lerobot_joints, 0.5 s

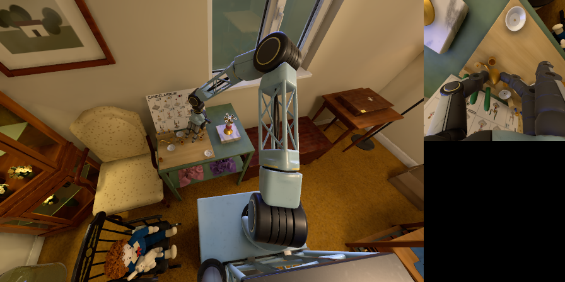R joints 14 55 43 102 -49 45 -81, 703 194 920, -1 3 -100, -70 71 3, 20, tips 0 -23 175, 30 99 175, 0 20 177, -30 99 175. Torso joints 600. Base. Head -7 54. Camera 12 194 1741, 58 -7 -81, -13 -99 0
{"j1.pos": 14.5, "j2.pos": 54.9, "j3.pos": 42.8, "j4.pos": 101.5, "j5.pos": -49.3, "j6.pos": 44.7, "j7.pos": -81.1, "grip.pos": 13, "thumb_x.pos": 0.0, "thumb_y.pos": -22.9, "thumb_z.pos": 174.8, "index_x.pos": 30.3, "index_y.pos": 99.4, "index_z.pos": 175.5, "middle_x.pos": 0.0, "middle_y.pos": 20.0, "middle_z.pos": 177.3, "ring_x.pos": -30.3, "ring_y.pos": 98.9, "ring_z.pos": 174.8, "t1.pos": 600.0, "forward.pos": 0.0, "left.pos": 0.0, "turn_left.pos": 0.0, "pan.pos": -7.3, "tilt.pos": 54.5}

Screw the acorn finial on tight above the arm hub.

{"j1.pos": 28.7, "j2.pos": 50.8, "j3.pos": 51.3, "j4.pos": 101.7, "j5.pos": -47.5, "j6.pos": 53.3, "j7.pos": -106.1, "grip.pos": 3, "thumb_x.pos": 0.0, "thumb_y.pos": -3.4, "thumb_z.pos": 166.7, "index_x.pos": 30.3, "index_y.pos": 107.5, "index_z.pos": 169.9, "middle_x.pos": 0.0, "middle_y.pos": -9.1, "middle_z.pos": 163.6, "ring_x.pos": -30.3, "ring_y.pos": 96.3, "ring_z.pos": 176.1, "t1.pos": 599.6, "forward.pos": 0.0, "left.pos": 0.0, "turn_left.pos": 0.0, "pan.pos": -7.3, "tilt.pos": 54.5}
